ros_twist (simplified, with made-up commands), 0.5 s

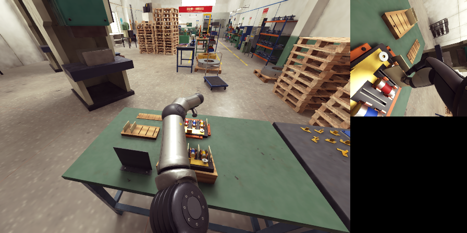R 127 -744 940, -6 -24 -97, 99 -11 -3, 0, tips 13 34 104, 14 46 105, 5 38 54, -9 35 48. Base. Head -80 38. Camera 64 -89 1456, 14 -78 -62, -98 -17 0

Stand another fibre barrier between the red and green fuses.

twist: {linear: {x: 0.001, y: 0.002, z: -0.022}, angular: {x: -0.03, y: -0.01, z: 0.03}}
gripper: {position: 0.001}
thumb: {thumb_x: 0.000, thumb_y: 0.000, thumb_z: 0.000}
index: {index_x: 0.000, index_y: 0.000, index_z: 0.000}
middle: {middle_x: 0.000, middle_y: 0.000, middle_z: 0.000}
ring: {ring_x: 0.000, ring_y: 0.000, ring_z: 0.000}
cmd_vel: {linear: {x: 0.000, y: 0.000}, angular: {z: 0.000}}
head: {pan: 0.00, tilt: 0.00}
